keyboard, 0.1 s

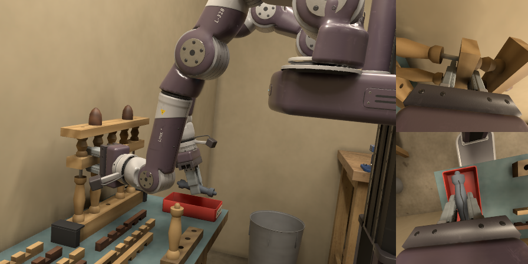R 25 305 1004, 32 94 -10, -28 0 -96, 27. L -262 192 815, -85 -1 52, -1 -100 -3, 28. Base. Camera 382, 1 13 99, 100 -9 0

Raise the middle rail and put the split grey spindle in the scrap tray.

R> f14 s1 x26 L> x28
